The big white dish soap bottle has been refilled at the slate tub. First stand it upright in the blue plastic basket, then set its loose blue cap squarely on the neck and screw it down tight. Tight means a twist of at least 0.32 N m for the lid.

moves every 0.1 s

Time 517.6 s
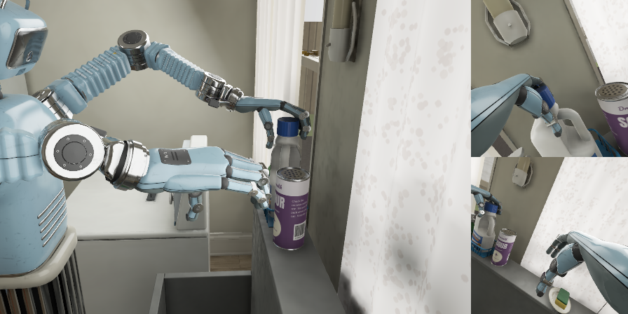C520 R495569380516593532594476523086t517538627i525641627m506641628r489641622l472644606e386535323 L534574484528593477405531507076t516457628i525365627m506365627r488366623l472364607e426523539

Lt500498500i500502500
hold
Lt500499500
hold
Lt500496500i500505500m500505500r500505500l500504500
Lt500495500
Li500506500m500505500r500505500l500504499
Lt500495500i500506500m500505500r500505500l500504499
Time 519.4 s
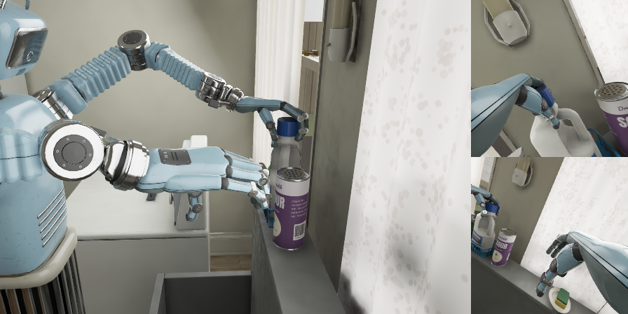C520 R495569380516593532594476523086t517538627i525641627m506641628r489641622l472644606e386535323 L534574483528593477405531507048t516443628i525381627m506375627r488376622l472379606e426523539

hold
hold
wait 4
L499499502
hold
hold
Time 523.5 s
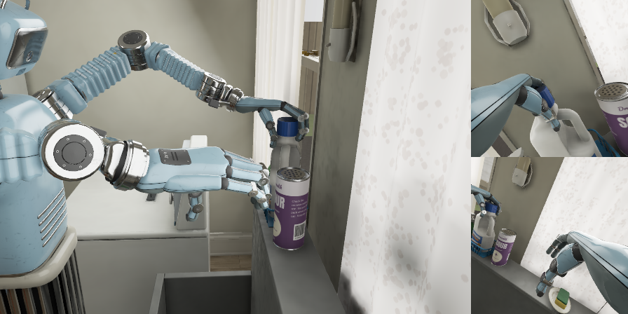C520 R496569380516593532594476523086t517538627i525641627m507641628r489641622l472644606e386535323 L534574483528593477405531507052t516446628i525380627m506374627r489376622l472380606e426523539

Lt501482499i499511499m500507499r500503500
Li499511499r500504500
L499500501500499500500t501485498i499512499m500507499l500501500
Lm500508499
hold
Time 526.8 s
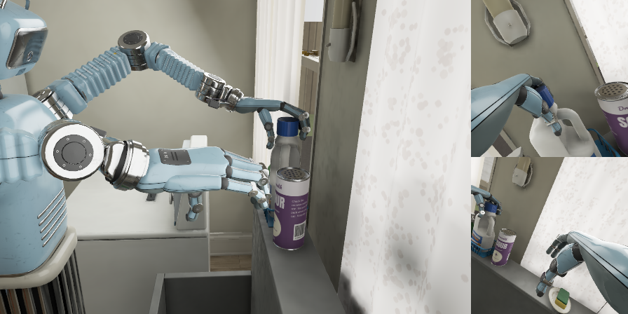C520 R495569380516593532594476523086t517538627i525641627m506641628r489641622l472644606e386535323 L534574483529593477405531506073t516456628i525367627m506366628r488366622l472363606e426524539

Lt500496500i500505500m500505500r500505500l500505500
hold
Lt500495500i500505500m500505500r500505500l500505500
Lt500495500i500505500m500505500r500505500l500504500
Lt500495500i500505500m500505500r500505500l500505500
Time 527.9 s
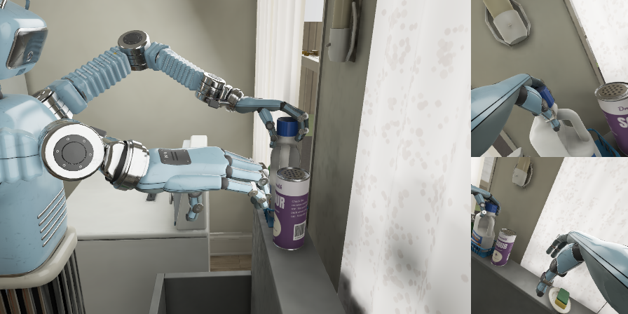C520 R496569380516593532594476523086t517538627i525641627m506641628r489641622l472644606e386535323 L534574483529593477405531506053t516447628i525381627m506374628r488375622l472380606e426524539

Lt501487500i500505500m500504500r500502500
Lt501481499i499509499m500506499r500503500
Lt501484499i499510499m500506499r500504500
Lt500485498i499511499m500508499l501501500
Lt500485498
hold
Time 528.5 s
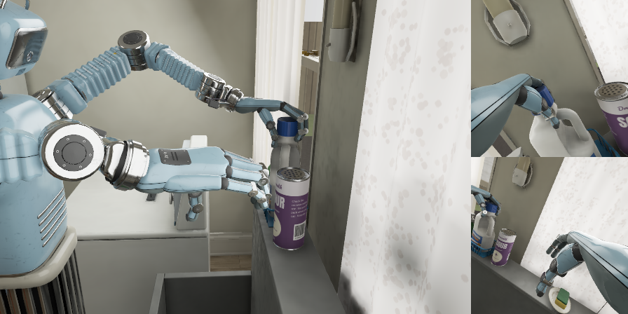C520 R495569380516593532594476523086t517538627i525641627m506641628r489641622l472644606e386535323 L534574483529593477405531506047t516442628i525382627m506375627r488375622l473380606e426524539

L500500501
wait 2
Lt500492500i499506500m500504500r500502500
Lt500499500i500501500m500501500r500501500
Lt500502500i500498500m500498500r500498500l500498500
Lt500504500i500496500m500496500r500496500l500495500
Lt500509500i500487500m500491500r500492500l500486500
Lt500512500i500483500m500490500r500490500l500489500
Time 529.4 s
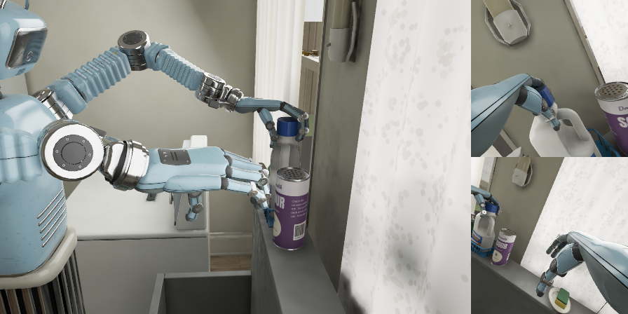C520 R495569380516593532594476523086t517538627i525641627m506641628r489641622l472644606e386535323 L534574483529593477405531506058t516447628i525377627m506370628r488371622l473374607e426524539

Li500488500m500496500r501495500
L499500499t500504500i500497500l500495499
hold
Lt500499500i500502500
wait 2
Lt500496500i500505500m500505500r500505500l500505500
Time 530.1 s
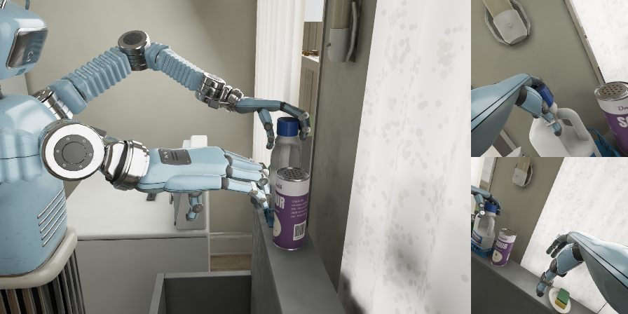C520 R496569380516593532594476523086t517538627i525641627m506641628r489641622l472644606e386535323 L534575483529593477405531506073t516456628i525367627m506366628r489366622l473363606e426524539

hold
Lt500496500i500505500m500505500r500505500l500505500
Lt500496500i500505500m500505500r500505500l500505500
Lt500496500i500505500m500505500r500505500l500505500
Lt500496500i500505500m500505500r500505500l500505500
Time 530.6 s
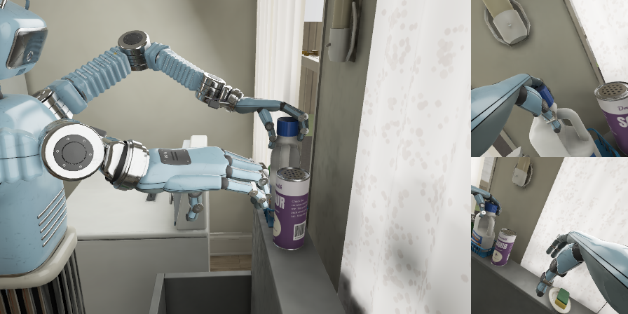C520 R495569380516593532594476523086t517538627i525641627m507641628r489641622l472644606e386535323 L534575483529593477405531506059t516450628i525375627m506374628r489374622l473372606e426524539

Lt500496500i500505500m500500499r500505500l500505500
Lt500496499i500505500r500499500l500505500
Lt500501500i500505500r500499500l500505500
Li500505500l500505500
Lt500495500i500503500m500503500r500501500l500501500
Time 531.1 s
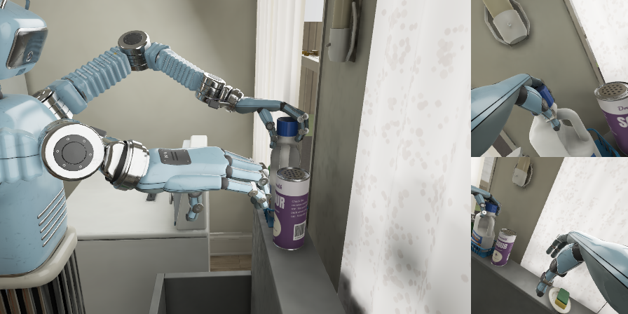C520 R495569380516593532594476523086t517538627i525641627m506641628r489641622l472644606e386535323 L534574483529593477405531506054t516448628i525381627m506374627r489375622l473380606e426524539

Lt500487500i499506500m500505500r500502500
Lt500481499i499510499m500507500r500503500
Li499511499
Lt500484498i499512498m500508499r500504500l500501500
L500500501i499511499l500502500
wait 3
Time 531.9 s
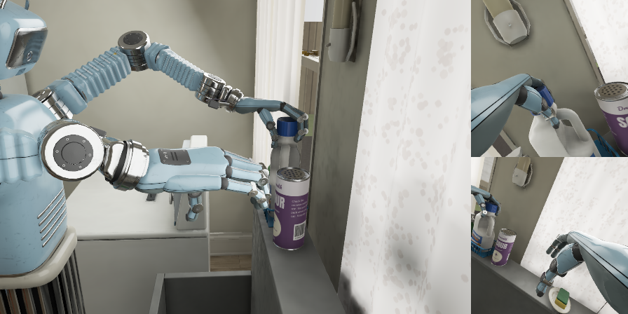C520 R495569380516593532594476523086t517538627i525641627m506641628r489641622l472644606e386535323 L534575483529593477405531506047t516442628i525383627m506375627r489375622l472381606e426524539

hold
hold
L500500502
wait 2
Lt500488499i499509499m500506499r500503500
Lt500495500i500503500m500502500r500501500
Lt500501500i500499500m500499500r500499500l500499500
Lt500503500i500497500m500497500r500497500l500497500
Lt500505500i500495500m500495500r500495500l500494500
Lt500512500i500484500m500488500r500488500l501486500
Lt500513500i499482500m500492500r500493500
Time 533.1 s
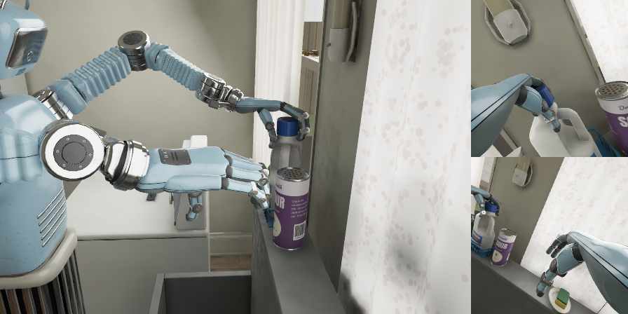C520 R495569380516593532594476523086t517538627i525641627m506641628r489641622l472644606e386535323 L534575484529593477405531506067t516452628i525371627m506366627r489366623l473370606e426524539

L499500500t500507500i500489500m500498500r500497500
L499500500i500499500l499495500
Lt500499500i500503500
Lt500499500
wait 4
L500499499
hold
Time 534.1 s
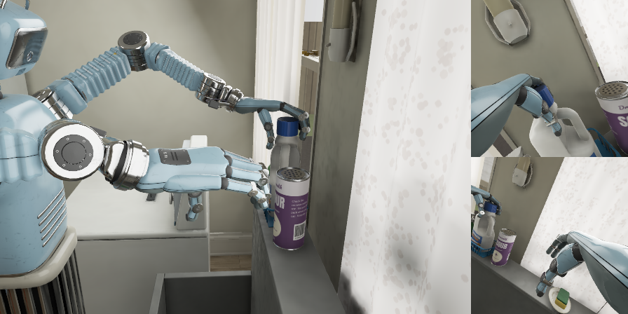C520 R495569380516593532594476523086t517538627i525641627m506641628r489641622l472644606e386535323 L534575484529593477405531506073t516456628i525366627m506366627r489366623l472363606e426524539

L499500499
hold
hold
Lt500496500i500505500m500505500r500504500l500505500
Lr500505500
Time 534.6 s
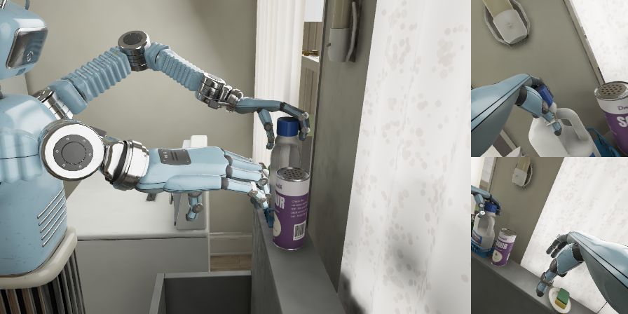C520 R495569380516593532594476523086t517538627i525641627m506641628r489641622l472644606e386535323 L534575483529593477405531506068t516454628i525369627m506369627r489368623l472366606e426524539

Lt500496500i500506500m500505500r500505500l500505500
Lt500495500i500506500m500505500r500505500l500505500
Li500505500m500505500r500505500l500505500
Lt500495500i500505500m500505500r500505500l500505500
Lt500495500i500505501m500499500r500505500l500505500
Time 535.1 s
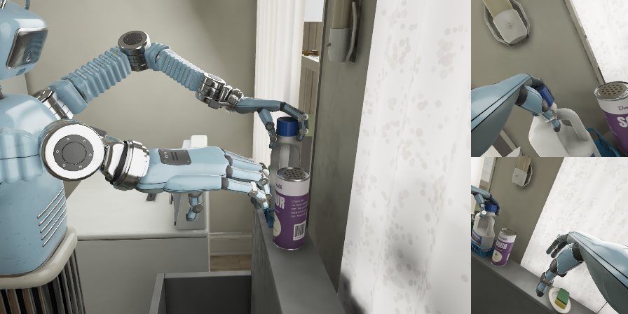C520 R496569380516593532594476523086t517538627i525641627m506641628r489641622l472644606e386535323 L534575483529593477405531506055t517447628i525377627m506375627r489375622l472374606e426524539

Li500505501r499500500l500505500
Lt499501500i500505500r500499500l500505500
Lt500499500i500501500m500502500r500501500l500503500
Lt500492500i500504500m500505500
Lt500484499i499508499m500507499r500502500
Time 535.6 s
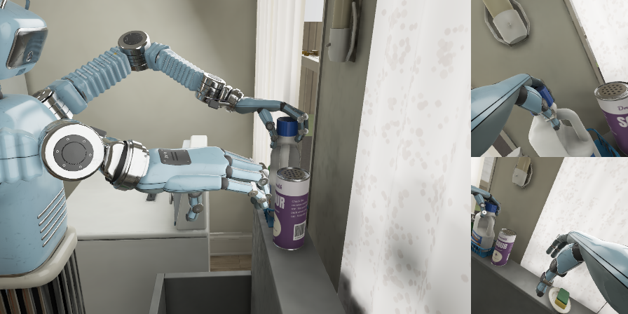C520 R496569380516593532594476523086t517538627i525641627m506641628r489641622l472644606e386535323 L534575483529593477405531506049t516444628i525381627m506375627r489375623l472379606e426524539

Lt500483499i499510499r500503500
Lt500483498i499511499m500508499l501502500
L500500501
Lt501484498m500509499r500504500
Ll500501500
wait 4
L500501502
hold
hold
Lt500487499i499508499m500507499r500503500
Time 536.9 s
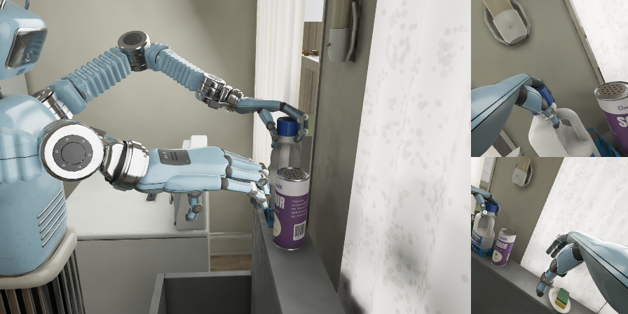C520 R495569380516593532594476523086t517538627i525641627m506641628r489641622l472644606e386535323 L534575483529593477405531506047t517443628i525382627m506375627r488375622l473382606e426524539

Lt500495500i500503500m500503500r500501500
Lt500501500i500499500m500499500r500499500l500499500
Lt500503500i500497500m500497500r500497500l500497500
Lt500505500i500495500m500495500r500495500l500494500
Lt499512500i500484500m500488500r500488500l500486500
Lt499513500i500483500m500491500r500493500
Lt500508500i499485500m500498500r500497500
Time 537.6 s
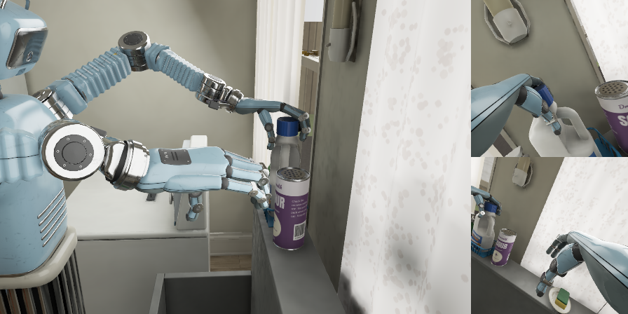C520 R496569380516593532594476523086t517538627i525641627m506641628r489641622l472644606e386535323 L534575484529593477405531506075t516456628i525365627m506364627r488364623l472368606e426524539

Lt500502500i500498500l500495500
Lt500499500i500503500
Li500505500
L500499500
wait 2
L499500500
Lt500496500i500506500m500505500r500505500l500505500
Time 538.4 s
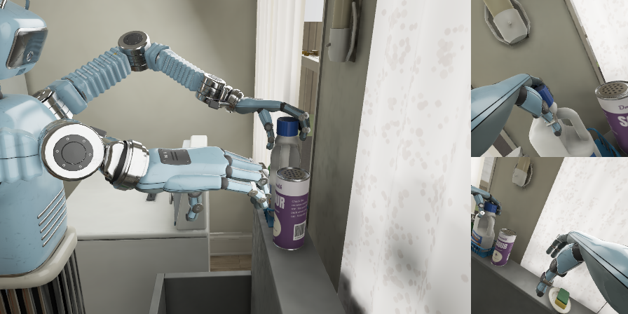C520 R495569380516593532594476523086t517538627i525641627m506641628r489641622l472644606e386535323 L534575484529593477405531506073t516456628i525367627m506367628r488365623l472364606e426524539

hold
Lt500496500i500506500m500505500r500505500l500504500
Lt500495500i500505501m500505500r500505500l500504500
Li500505501m500505500r500505500l500504500
Lt500495500i500505500m500505500r500505500l500504500
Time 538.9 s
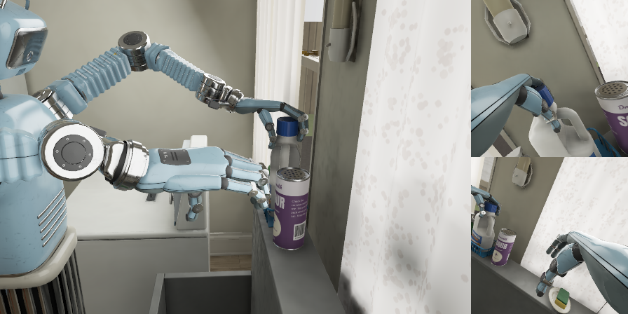C520 R495569380516593532594476523086t517538627i525641627m506641628r489641622l472644606e386535323 L534575484529593477405531506058t516449628i525375628m506374628r488373623l472371606e426524539

Lt500495500i500499500m500499500r500505500l500505500
Lm500499500r500505500l500505500
L499500500t500499500i500502500m500502500r501500500l500505500
Lt500493500i500509499m500505499r500501500
Lt500486500i499513499m500507499r500502500
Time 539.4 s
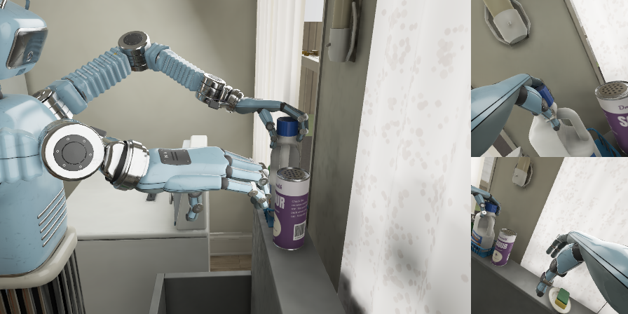C520 R495569380516593532594476523086t517538627i525641627m506641628r489641622l472644606e386535323 L534575484529593477405531506052t516446628i525379627m506375628r489375623l472378606e426524539

Lt500484499i499511499m500507499r500503500
Lt501484499i499510500m500509499r500504500l500502500
hold
Lt501484499l500502500
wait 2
Lt500491499i500505500m500505499r500502500
Lt500499500i500501500m500501500r500501500
Lt500502500i500498500m500498500r500498500l500498500
L499501500t500504500i500496500m500496500r500496500l500495500
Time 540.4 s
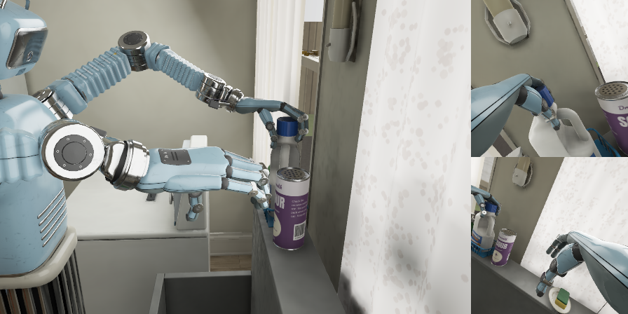C520 R495569380516593532594476523086t517538627i525641627m506641628r489641622l472644606e386535323 L534575484528593477405531506052t516445628i525380627m506374628r488374623l472380606e426524539

Lt500509500i500486500m500491500r500491500l500485500
Lt500512499i500484500m500490499r500491500l501488500
L500500501t500507500i500486500m500495500r500495500
Li500496500l500495499
Li500502500m500502500
Li500504500
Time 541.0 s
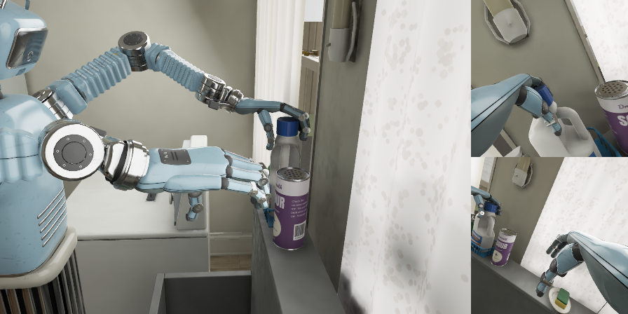C520 R495569380516593532594476523086t517538627i525641627m506641628r489641622l472644606e386535323 L534575484529593477405531506073t516455628i525365627m506366627r488366623l472363606e426524539

Lt500500499
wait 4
L500499499
hold
hold
L499500500
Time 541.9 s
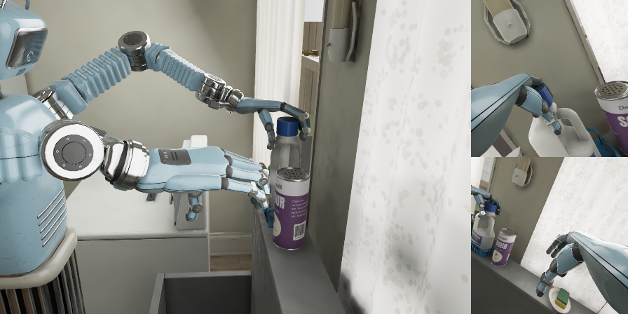C520 R495569380516593532594476523086t517538627i525641627m506641628r489641622l472644606e386535323 L534575483529593477405531506071t516454628i525366627m506367627r488366623l472363606e426524539

hold
Lt500495500i500505500m500505500r501504500l500505500
Li500506500l500506500
Lt500495500i500506500m500505500r500504500l500506500
Lt500495500i500506500m500505500r500504500l500505500
Lt500495499i500506500m500505500r500504500l500506500
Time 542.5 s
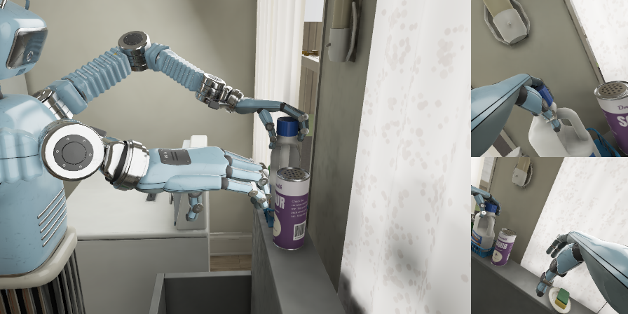C520 R495569380516593532594476523086t517538627i525641627m506641628r489641622l472644606e386535323 L534575483529593477405531506058t517448628i525374627m506373627r489371623l472370606e426524539

Lt500495499i500505500m500505500r500505500l500506500
Lt499500500i500505500m500499500r500505500l500506500
Lt499496500m500502500r500508500
Lt500489500i500506501m500505500r500501500
Lt501482499i499509500m500508500r500502500
hold
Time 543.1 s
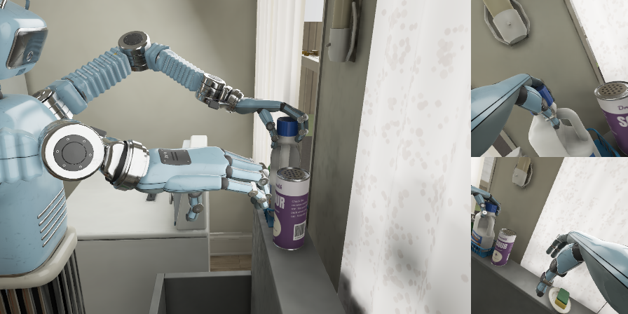C520 R495569380516593532594476523086t517538627i525641627m506641628r489641622l472644606e386535323 L534575483529593477405531506048t517443628i525381627m506375627r489375623l472378606e426524539

Lt500483498i499509499m500508499l500501500
L500501500t500483498m500509499
Ll500501500
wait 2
Lt500491499i500504500m500505499r500502500
Lt500499500i500501500m500501500r500501500
Lt500502500i500498500m500498500r500498500l500498500
Lt500504500i500496500m500496500r500496500l500495500
Lt500509500i500487500m500491500r500491500l500486500
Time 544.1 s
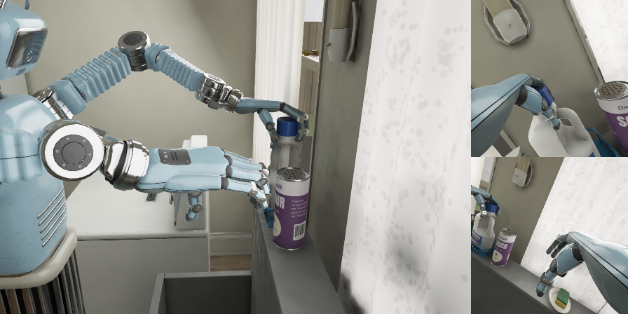C520 R495569380516593532594476523086t517538627i525641627m506641628r489641622l472644606e386535323 L534575483529593477405531506054t516445628i525378626m507372627r488372623l472376606e426524539

Lt500513500i500485500m500489500r500490500l501489500
Lt500509500i500486500m500496500r500496500
Lt500504500i500496501l500496500
Li500501501
Li500504501
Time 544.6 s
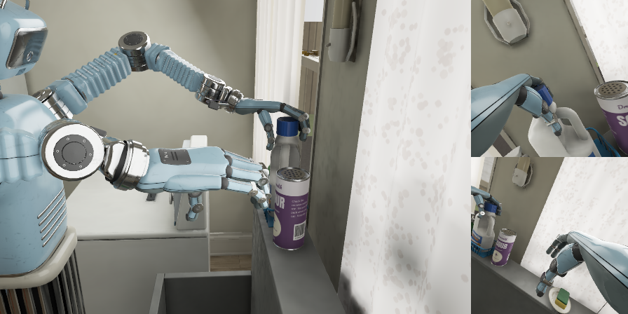C520 R495569380516593532594476523086t517538627i525641627m506641628r489641622l472644606e386535323 L534575483529593477405531506073t516455628i525366628m507366628r488366623l472363606e426524539

Li500502500m500501500
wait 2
Lt500496500i500505500m500505500r500504499l500505500
hold
Lt500496500i500505500m500505500r500505500l500505500
Lt500495500i500505500m500505500r500505500l500505500
Li500505500m500505500r500505500l500505500
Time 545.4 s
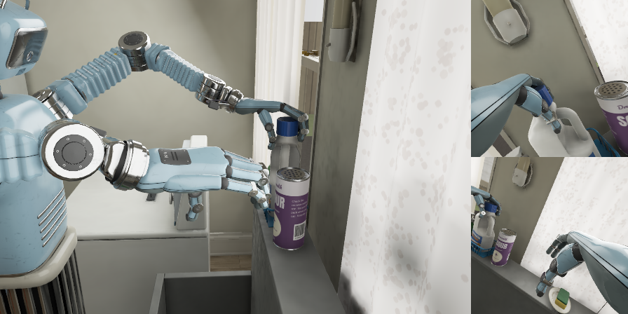C520 R495569380516593532594476523086t517538627i525641627m506641628r489641622l472644606e386535323 L534575483529593477405531506061t516451628i525373627m506373627r489371622l472370606e426524539

Lt500495500i500505500m500505500r500505500l500505500
Lt500496500i500499500m500499500r500505500l500505500
Lt500496500m500499500r500501500l500505500
Lt500499500i500502500m500501500
Lt500493500i500508500m500504499r500502500
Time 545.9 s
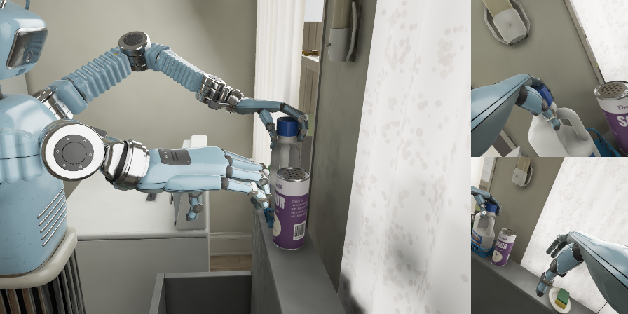C520 R495569380516593532594476523086t517538627i525641627m506641628r489641622l472644606e386535323 L534575483529593477405531506055t517446628i525375627m507374628r488375622l472378606e426524539

Lt500487499i499512499m500507499r500503500
Lt500484499i499510499m500507499r500504500
Lt500483499i499509500m500509499r500504500l500501500
Lm500510499l500503500
Li500508500r500505500
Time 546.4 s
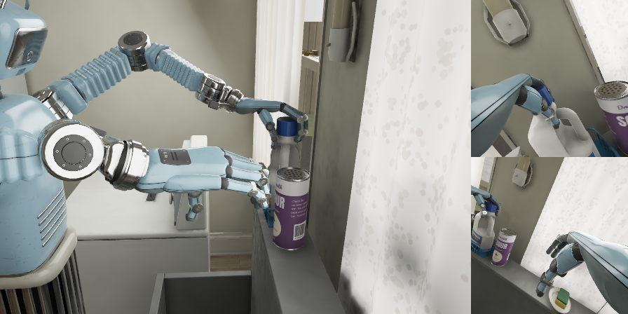C520 R495569380516593532594476523086t517538627i525641627m506641628r489641622l472644606e386535323 L534575483528593477405530506047t516442628i525382627m507376627r488375622l472379606e426524539

L500501501t500484498
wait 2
Lt500491499i499504500m500505499r500503500
Lt500499500i500501500m500501500r500501500
Lt500502500i500498500m500498500r500498500l500498500
Lt500504501i500496500m500496500r500496500l500495500
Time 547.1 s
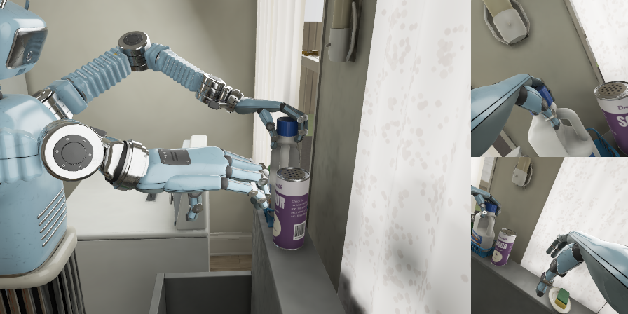C520 R495569380516593532594476523086t517538627i525641627m506641628r489641622l472644606e386535323 L534575483529593477405531506051t517445628i525381626m507374627r488374622l472380606e426524539

Lt500509501i500486501m500491500r500492500l500486500
Lt500513500i500484500m500489500r500490500l501488500
Lt500508499i499485500m500495500r501495500l501493500
Li499494500l500495500
Li500501501m500502500l500496500
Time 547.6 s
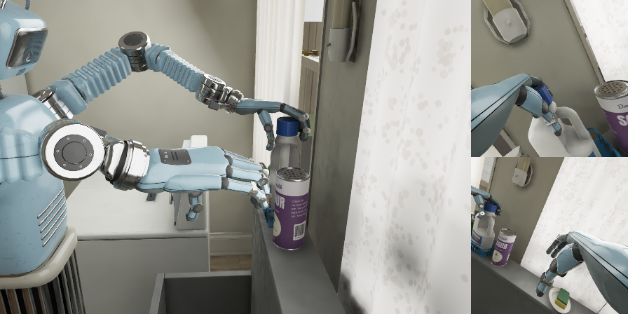C520 R495569380516593532594476523086t517538627i525641627m507641628r489641622l472644606e386535323 L534575484529593477405531506075t516456628i525362627m507365627r489365622l473365606e426524539

Li500504501r500501500
Li500504500
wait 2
Lt500495500i500505500m500505500r500505500l500505500
Li500505500
Lt500495500i500505500m500505500r500505500l500505500
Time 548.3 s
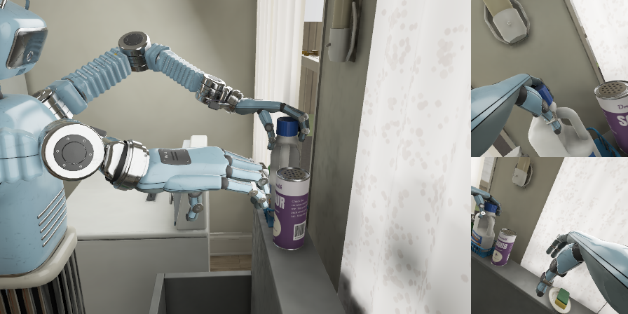C520 R495569380516593532594476523086t517538627i525641627m507641628r489641622l472644606e386535323 L534575484529593477405531506065t517451628i525371627m507370628r489370622l473368606e426524539

Lt499495500i500505500m500505500r500505500l500505500
Lt499495500i500505500m500505500r500505500l500505500
Lt500495500i500499500m500505500r500505500l500505500
Lt500495500m500500499r500501500l500505500
Li500504500m500501499r500501500
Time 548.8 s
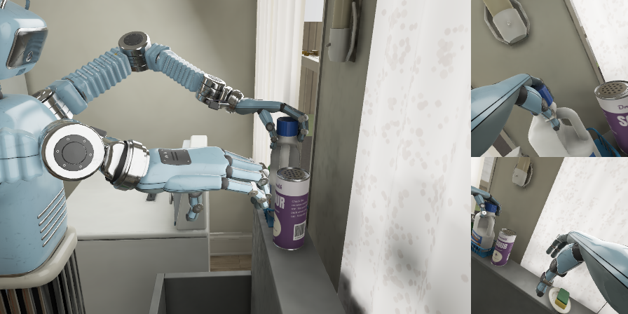C520 R496569380516593532594476523086t517538627i525641627m506641628r489641622l472644606e386535323 L534575484529593477405531506056t516445628i525373627m507374627r489374622l473376606e426524539

Lt500490500i500511500m500504499r500502500
Lt501484499i499515499m500507499r500503500
Li499510500m500507500r500504500
Lt501483498i499509500m500509499l500503500
L500501500
Lm500509499r500504500
L500501500500500500500
hold
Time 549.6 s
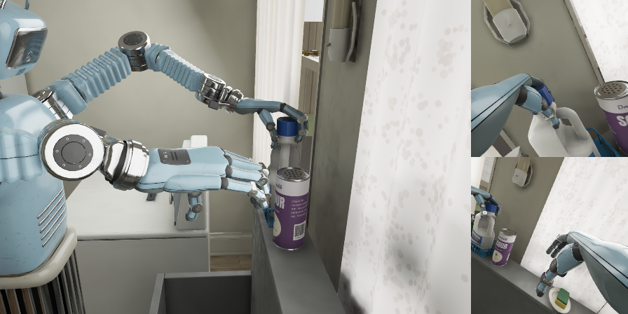C520 R495569380516593532594476523086t517538627i525641627m507641628r489641622l472644606e386535323 L534575483528593477405531506048t516443628i525381626m507375627r489375622l473380606e426524539

hold
Lt500491500i500505501m500505500r500502500
Lt500499500i500501500m500501500r500501500
Lt500502500i500498500m500498500r500498500l500498500
Lt500504500i500496500m500496500r500496500l500495500
Lt500509500i500489500m500491500r500491500l500486500
Lt500513500i500486501m500489500r500490500l500489500
Lt500509500i500487501m500496500r500496500
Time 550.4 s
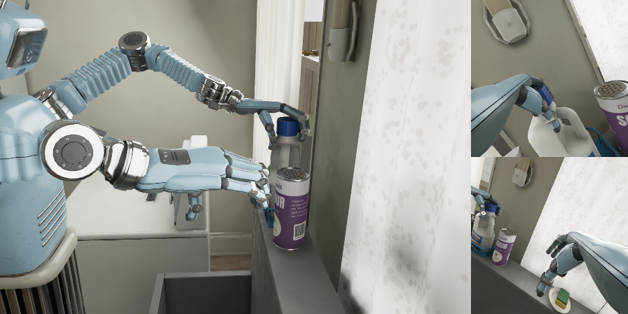C520 R495569380516593532594476523086t517538627i525641627m506641628r489641622l472644606e386535323 L534576483528593477405530506068t516452628i525369627m507366628r489366623l472368607e426524539

Lt500504500i500494501l500495500
Li500501500
Lt500499500i500504500
hold
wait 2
Lt500495500i500505500m500505500r500505500l500504500
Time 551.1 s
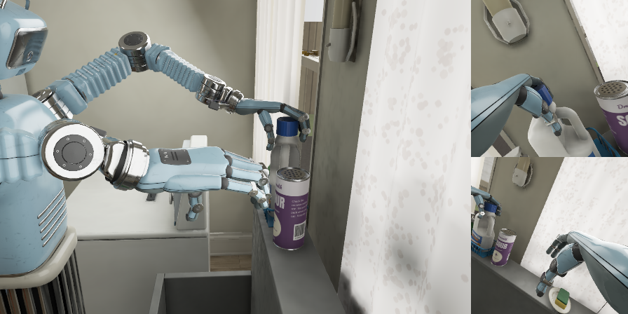C520 R495569380516593532594476523086t517538627i525641627m506641628r489641622l472644606e386535323 L534576483528593477405531506072t516455628i525367628m507366628r489366622l472363607e426524539

hold
Lt500495500i500505500m500505500r500505500l500504500
Lt500495500i500499500m500505500r500505500l500504499
Lt500495500i500499500m500505500r500505500l500504500
Lt500495500m500505500r500505500l500504500
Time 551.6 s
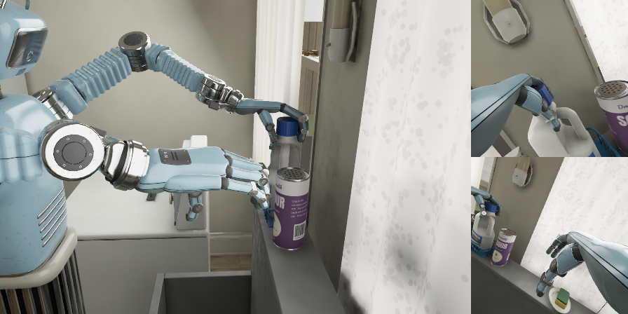C520 R495569380516593532594476523086t517538627i525641627m506641628r489641622l472644606e386535323 L534575483528593477405531506058t516447628i525370627m507375628r489374622l472370606e426524539

Lt500495500m500501500r500501500l500505500
Lt500498500i500502500
Lt500492500i499506500m500503499r500502500
Lt500486499i499510500m500506499
Lt500484499i499510500m500507499r500504500
Lt500483498i500509500m500510499l500501500
